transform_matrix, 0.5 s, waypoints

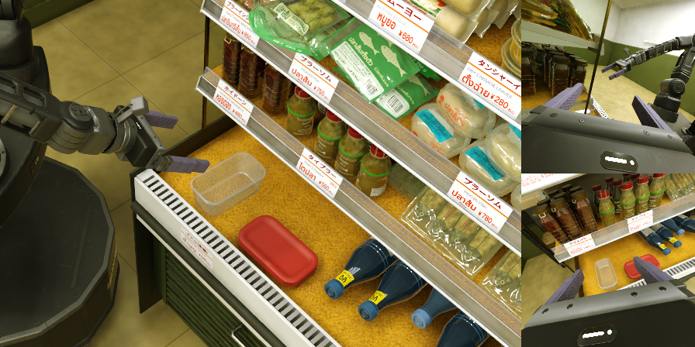R 484 -157 275, 68 46 -58, 55 -83 -2, 110. L 439 219 335, 11 -99 -11, -99 -12 5, 110. Camera 568 -1169 1392, 4 65 -76, 100 3 8
right matrix: 0.488 0.551 0.677 0.484 0.305 -0.835 0.459 -0.157 0.817 -0.017 -0.576 0.275; gripper: 0.110
left matrix: 0.061 -0.992 0.109 0.439 -0.109 -0.115 -0.987 0.219 0.992 0.048 -0.115 0.335; gripper: 0.110

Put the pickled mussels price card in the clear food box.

right matrix: 0.242 0.707 0.664 0.539 0.239 -0.707 0.666 -0.017 0.940 -0.002 -0.340 0.266
left matrix: 0.060 -0.992 0.108 0.439 -0.109 -0.114 -0.988 0.220 0.992 0.048 -0.115 0.335
